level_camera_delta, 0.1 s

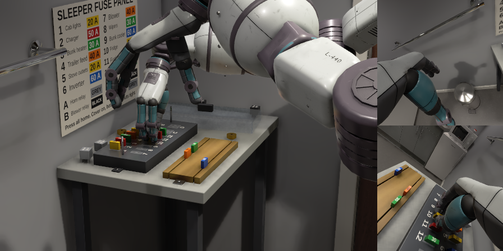R -99 535 1551, -5 100 -5, -36 -6 -93, 2, tips 21 47 153, 33 70 154, 10 69 155. L -61 309 1111, 0 100 0, 100 0 1, 119, tips 21 13 152, 30 -130 154, 6 -130 154. Base. Camera 1408, 0 31 95, 100 1 0

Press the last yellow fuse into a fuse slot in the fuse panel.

R500513500500500500498t504530487i497485494m498484492 L498499501500500500500 B500500500
